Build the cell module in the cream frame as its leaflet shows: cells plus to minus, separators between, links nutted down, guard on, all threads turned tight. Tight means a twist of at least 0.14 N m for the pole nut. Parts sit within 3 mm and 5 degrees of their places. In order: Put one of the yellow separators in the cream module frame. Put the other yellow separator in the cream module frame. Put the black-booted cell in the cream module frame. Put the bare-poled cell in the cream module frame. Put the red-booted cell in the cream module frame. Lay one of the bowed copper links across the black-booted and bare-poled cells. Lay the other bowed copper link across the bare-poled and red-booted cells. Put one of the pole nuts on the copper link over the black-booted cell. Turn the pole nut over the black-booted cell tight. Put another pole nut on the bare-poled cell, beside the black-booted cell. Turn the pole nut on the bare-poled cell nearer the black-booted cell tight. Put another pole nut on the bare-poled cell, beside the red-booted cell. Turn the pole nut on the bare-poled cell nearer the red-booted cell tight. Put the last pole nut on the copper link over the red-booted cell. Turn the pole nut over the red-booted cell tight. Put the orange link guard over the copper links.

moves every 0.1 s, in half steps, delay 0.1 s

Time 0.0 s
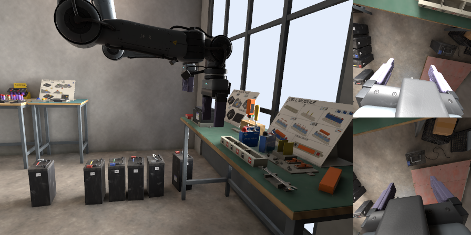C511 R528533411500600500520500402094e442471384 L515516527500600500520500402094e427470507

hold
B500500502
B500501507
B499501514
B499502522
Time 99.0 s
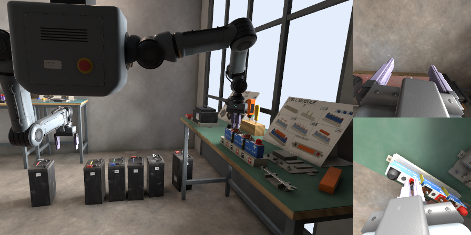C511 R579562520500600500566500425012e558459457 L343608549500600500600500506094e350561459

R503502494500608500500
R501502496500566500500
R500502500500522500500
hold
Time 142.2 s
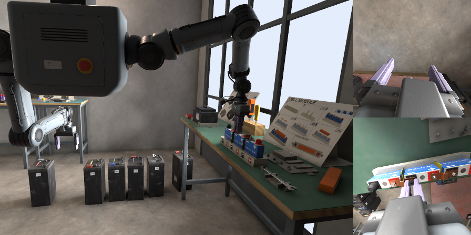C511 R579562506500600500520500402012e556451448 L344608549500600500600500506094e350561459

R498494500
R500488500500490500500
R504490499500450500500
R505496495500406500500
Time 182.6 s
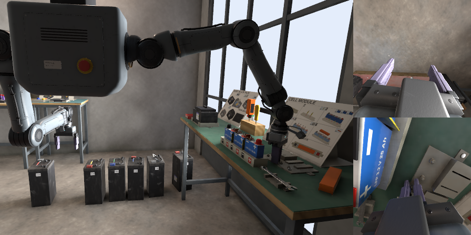C511 R610586467500600500570500572012e558458453 L343608549500600500600500506094e350561459

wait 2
R500490500
R500474500
R500448500
R497426504500498502500
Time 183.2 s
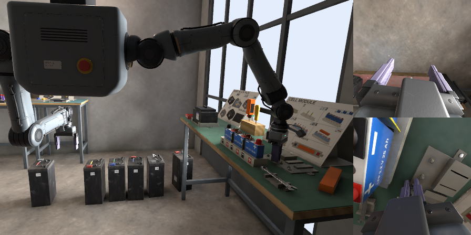C511 R610582467500600500570500572012e557453452 L343608549500600500600500506094e350562459

R486416512500486502500
R472418524500472500500
R452438540500454500500
R438458552498440502500
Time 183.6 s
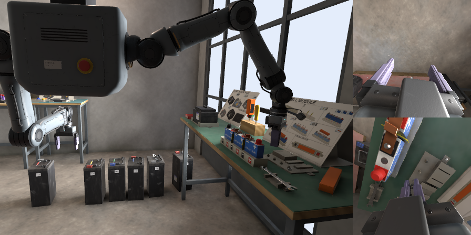C511 R606564471501600500558499582012e550438453 L344608549500600500600500506094e350561459

R431470557498434502500e471450536
R431474557500434502500e468454538
R433476555502436502500
R438480552502440500500
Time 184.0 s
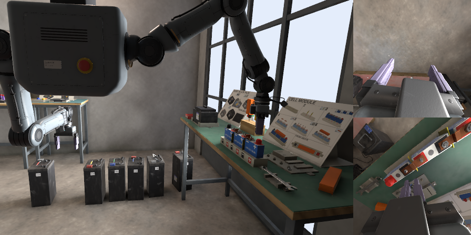C511 R591557484500600499511501599012e543427461 L343608549500600500600500506094e350562459

R454490540500454500500
R472500524500472500500
R486502510500488502500
hold
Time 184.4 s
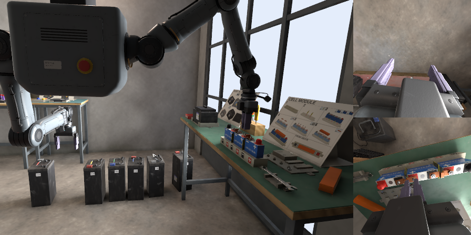C511 R582555491500600500481500598012e541425464 L343608549500600500600500506094e350562459

hold
hold
R500510500
R500518500
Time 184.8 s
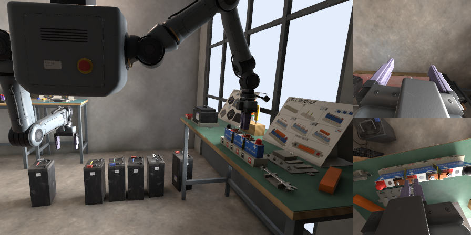C511 R582556491500600499480500598012e541425464 L343608549500600500600500506094e350562459

R500522500502500498500
R500520500
R500514500
R500510500
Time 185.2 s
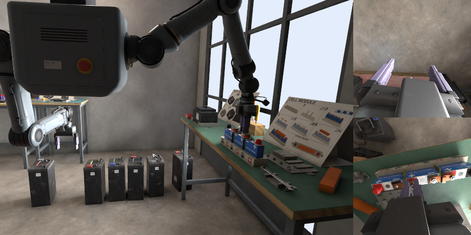C511 R581560491500600500480500598012e543428464 L343608549500600500600500506094e350562459

R500508500
R500506500
hold
hold
R499504504500550500500
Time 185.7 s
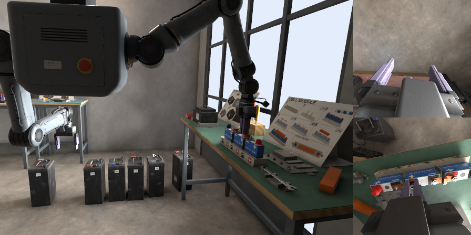C511 R582561491500600500480500598012e544429465 L343608549500600500600500506094e350562459

R501504506500600500500
R503504508500616500500e516518470
R503504508500616500500e516518472
R505504507500616500500e517522468
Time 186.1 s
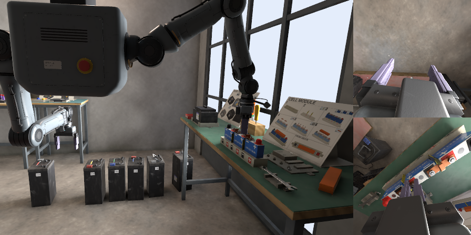C511 R582561492500600499549500587012e547432458 L343608549500600500600500506094e350561459

R507504505502618500500
R507504505502618500500
R508504503500618498500
R508504501500618498500
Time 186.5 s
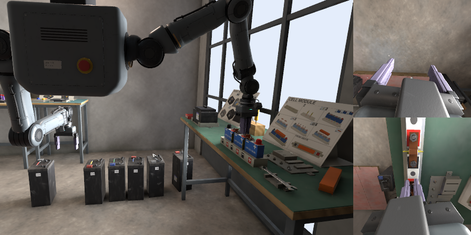C511 R583561493500600500599500517012e550437451 L343608549500600500600500506094e350561459

R508504499502618500500e509522477
R508504497502618500500
R507504497500618500500
R505504495500618498500
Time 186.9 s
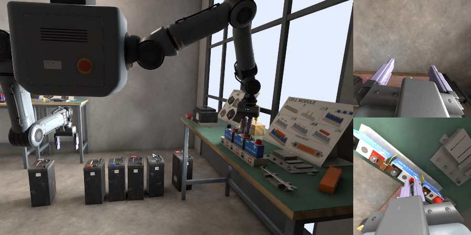C511 R585561493500600500574500433012e552442445 L343608549500600500600500506094e350562459

R505504495500610498500
R503504496500568500500
R500504500500524500500
hold
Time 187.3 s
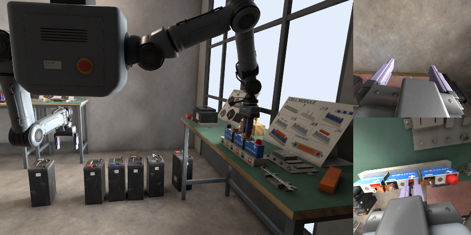C511 R585561492500600500520500402012e553445442 L343608549500600500600500506094e350562459

hold
R500504500500500500510
R500504500500500500504
R500502500
R500496500
R500490502500492498500
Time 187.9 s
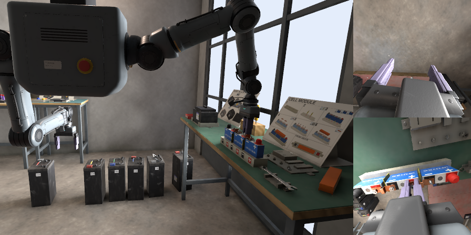C511 R585561492500600500520500402012e553445442 L343608549500600500600500506094e350562459

R499490504500450500500
R497496506500406500500
R495500505500388500500
R495500505500384500500e492474529
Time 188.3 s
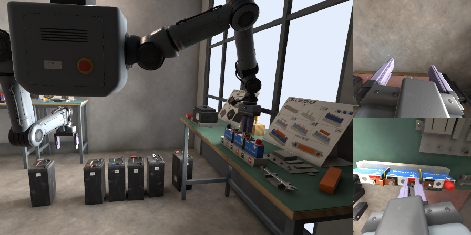C511 R585560493500600500563500423016e552441445 L343608549500600500600500506094e350562459

R495500503500384500500
R493500503500384500500
R492500501500384500500
R492498497500384500500
